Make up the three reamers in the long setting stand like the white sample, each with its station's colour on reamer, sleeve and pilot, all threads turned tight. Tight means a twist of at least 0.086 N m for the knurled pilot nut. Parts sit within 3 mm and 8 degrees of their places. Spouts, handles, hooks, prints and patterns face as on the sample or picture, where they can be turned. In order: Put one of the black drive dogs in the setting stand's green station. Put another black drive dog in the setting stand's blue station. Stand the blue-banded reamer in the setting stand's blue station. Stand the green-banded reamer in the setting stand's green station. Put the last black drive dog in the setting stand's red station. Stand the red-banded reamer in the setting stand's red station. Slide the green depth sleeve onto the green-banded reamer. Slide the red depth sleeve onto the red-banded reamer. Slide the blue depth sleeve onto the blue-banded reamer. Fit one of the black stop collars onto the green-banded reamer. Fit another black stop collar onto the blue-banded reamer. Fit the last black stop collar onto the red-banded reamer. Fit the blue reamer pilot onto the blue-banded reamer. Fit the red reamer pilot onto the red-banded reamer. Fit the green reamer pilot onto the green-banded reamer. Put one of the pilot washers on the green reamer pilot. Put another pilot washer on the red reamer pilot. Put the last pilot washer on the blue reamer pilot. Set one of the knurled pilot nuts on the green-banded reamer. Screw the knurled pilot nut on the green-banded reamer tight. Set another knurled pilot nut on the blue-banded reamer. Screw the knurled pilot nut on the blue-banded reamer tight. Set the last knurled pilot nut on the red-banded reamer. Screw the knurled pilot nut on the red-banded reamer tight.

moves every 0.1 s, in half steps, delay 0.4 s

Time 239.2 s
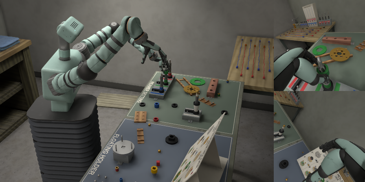C529 R513645578500600500600500491080t513490603i518589604m503590605e437650571 L540732729526587457414500449014t512479605i512442605m505463552e452669778

hold
L498500501
hold
hold
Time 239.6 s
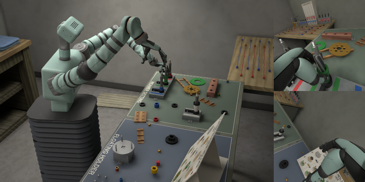C529 R514645578500600500600500491080t513490603i518589604m503590605e437650571 L540740729526586457414500449014t512479605i512442605m505463552e454673778

Lt501492498i501509498
Lt500497499i500503499
Lt500501500i500499500
Lt500501500i500498500
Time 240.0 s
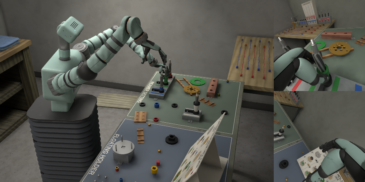C529 R513645578500600500600500491080t513490603i518589604m503590605e437650571 L540741729526586457414500449014t512479605i512442605m505463552e454674778

Lt500502500i500498500
Lt500502500i500498500
Lt500506500i500495500m500500502
Lt501509500i501492500m500501505
Lm500502506
Lm500501506
Lm500500505
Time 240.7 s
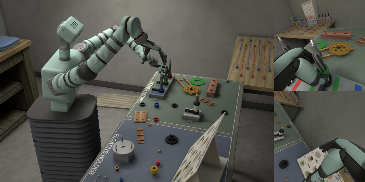C529 R513645578500600500600500491080t513490603i518589604m503590605e437650571 L540741729526586457414500449018t512482605i512439605m505463552e454674778

hold
L498494499m500499502
L498482499
L496464501m500500501
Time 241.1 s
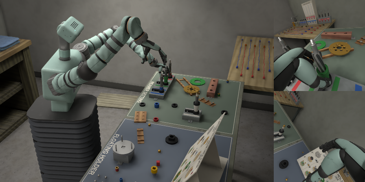C529 R514645578500600500600500491080t513490603i518589604m503590605e437650571 L540741729526587457414500449029t513490605i513432605m505464559e454674778

L496440501
L498418501e485458498
L498408499
L498408499
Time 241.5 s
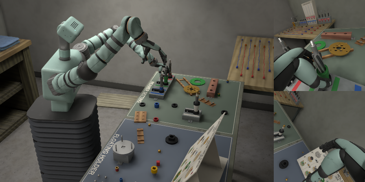C529 R514645578500600500600500491080t513490603i518589604m503590605e437650571 L540738728526587457414500449030t513490605i513431605m505463562e453672778

L496424493500502500500
L493440483
L488464456500506500500
L480484425500510500500
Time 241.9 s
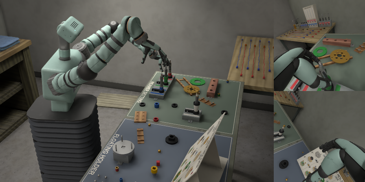C529 R513645578500600500600500491080t513490603i518589604m503590605e437650571 L540724729526586457414500449030t513490605i513431605m505464562e450665779

L475496405500512500500
L473498397500514500500e531488453
L473496396500514500500e531486446
L473496396500514500500e530486442
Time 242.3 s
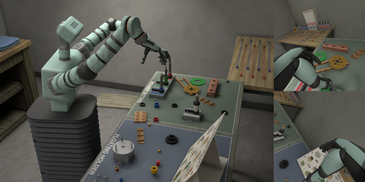C529 R513645578500600500600500491080t513490603i518589604m503590605e437650571 L538711721524587456412500452030t513490605i513431605m505464562e450660776

L473496396500514500500
L473498396498514501500
L471498398498514501500
L471496398500514500500
